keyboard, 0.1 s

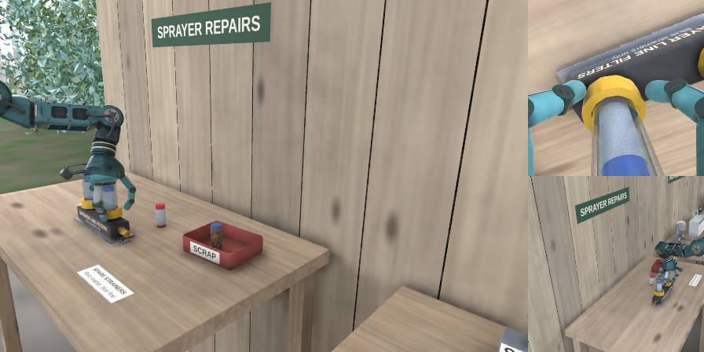R -417 374 978, 1 99 15, 5 -15 99, 64, tips 0 -41 153, 35 20 152, -35 20 152. Base. Camera 452, 1 27 96, 100 -2 0

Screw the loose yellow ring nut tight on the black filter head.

> q13
